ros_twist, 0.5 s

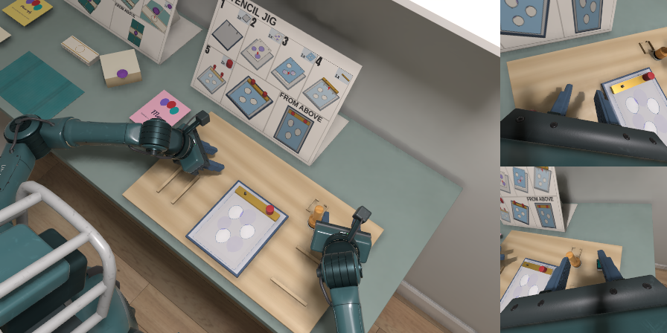R 521 -319 157, 74 23 -64, 29 -96 -1, 52. L 551 22 75, 49 -39 -78, -62 -79 0, 42. Base. Camera 7 -358 1151, 46 24 -86, 52 -86 4

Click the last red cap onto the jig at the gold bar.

right_twist: {linear: {x: 0.000, y: 0.000, z: 0.000}, angular: {x: 0.00, y: 0.00, z: 0.00}}
right_gripper: {position: 0.052}
left_twist: {linear: {x: 0.033, y: 0.196, z: -0.014}, angular: {x: 0.00, y: 0.00, z: 0.29}}
left_gripper: {position: 0.042}
cmd_vel: {linear: {x: 0.000, y: 0.000}, angular: {z: 0.000}}
